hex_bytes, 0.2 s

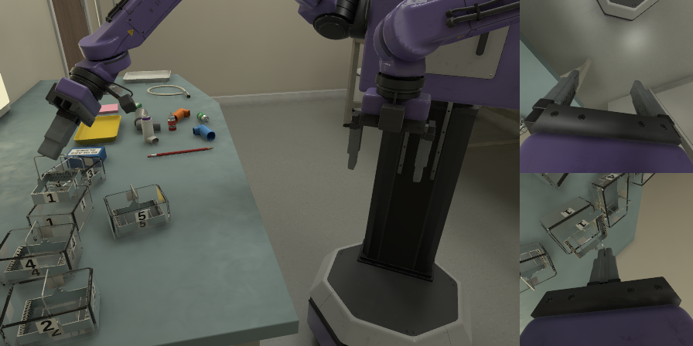R -369 278 598, -38 69 -61, 14 -61 -78, 1. L 208 285 553, 0 100 0, 91 0 -41, 94. Camera 431, 0 47 88, 100 0 0

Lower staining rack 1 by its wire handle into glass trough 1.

7FB7FA8148257DC84AFFF800800800800800800000
